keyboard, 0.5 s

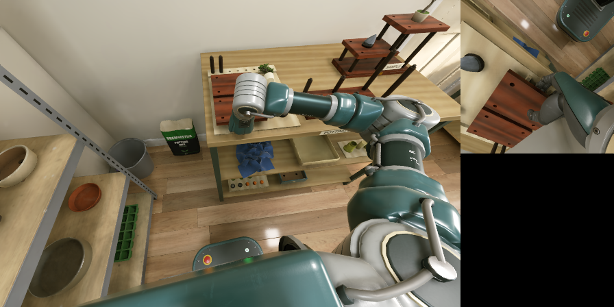R 40 424 422, -12 47 88, 6 89 -46, 43, tips 16 18 124, 24 77 126, 7 77 126, -10 40 66, -21 39 60. Base. Camera 1303, 0 85 53, 100 0 0

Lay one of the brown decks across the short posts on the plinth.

> d1 r10 s4 i11 j1 x1 index 0 -1 0 middle -1 0 -1
